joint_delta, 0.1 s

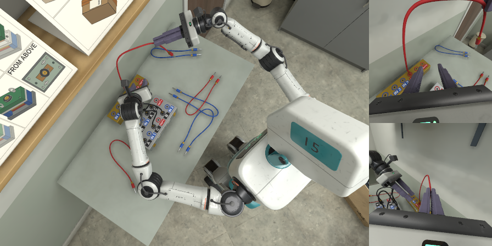R joints 91 15 -54 52 -77 53 -33, 714 32 367, 47 84 -27, 87 -49 0, 4. L joints 85 40 -59 77 -98 70 13, 685 187 225, 58 -43 -69, -41 -89 21, 48. Torso joints 324. Base. Camera 255 284 1085, 17 -15 -97, -66 -75 0

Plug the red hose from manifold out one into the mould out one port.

R500500500501500499501496 L498476519519530500563500 B500500500
